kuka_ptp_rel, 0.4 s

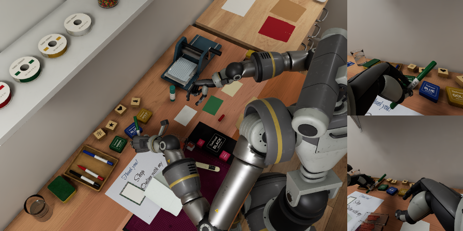R joints 93 0 -94 86 77 -25 51, 483 311 160, -50 53 -68, 67 74 8, 16, tips 13 19 104, 12 60 105, 5 36 62, -8 33 55, -18 33 50. L joints -25 29 44 129 12 -59 95, 391 548 101, 60 2 -80, -7 -99 -8, 5, tips 14 -30 104, 18 -49 106, 1 -47 105, -10 -46 102, -23 -43 92. Torso joints 184. Camera -279 543 1267, 54 -11 -84, -21 -98 -1

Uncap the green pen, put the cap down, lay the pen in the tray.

R: PTP_REL {A1 0.94, A2 -5.11, A3 2.52, A4 -6.20, A5 7.33, A6 -1.93, A7 -7.92}
R: GRIP(15.5)
L: PTP_REL {A1 -5.82, A2 -0.59, A3 -1.46, A4 3.09, A5 3.18, A6 15.20, A7 -6.76}
L: GRIP(0.0)
